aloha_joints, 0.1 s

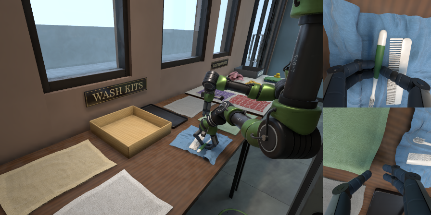R joints -16 -2 99 -40 -92 -98, 460 -185 82, 0 0 -100, -35 94 0, 24, tips 0 -21 145, 12 21 147, -12 20 146. L joints -47 -13 95 -38 -59 -116, 354 18 0, 4 1 -100, 100 7 4, 10, tips 0 14 129, 12 -13 131, -12 -13 131. Torso joints 738. Base. Camera 51 749 546, 58 -71 -41, -76 -64 4
[-0.822, -0.227, 1.657, -0.659, -1.026, -2.018, 0.08, 0.000, 0.014, 0.129, 0.012, -0.013, 0.131, -0.012, -0.013, 0.131, -0.281, -0.037, 1.722, -0.693, -1.609, -1.705, 0.19, 0.000, -0.021, 0.145, 0.012, 0.021, 0.147, -0.012, 0.020, 0.146, 0.738, 0.000, 0.000, 0.000]

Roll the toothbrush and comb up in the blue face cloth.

[-0.821, -0.229, 1.670, -0.655, -1.035, -2.026, 0.00, 0.000, 0.012, 0.128, 0.012, -0.011, 0.130, -0.012, -0.012, 0.130, -0.281, -0.037, 1.722, -0.693, -1.609, -1.705, 0.20, 0.000, -0.022, 0.146, 0.012, 0.020, 0.147, -0.012, 0.020, 0.146, 0.738, 0.000, 0.000, 0.000]
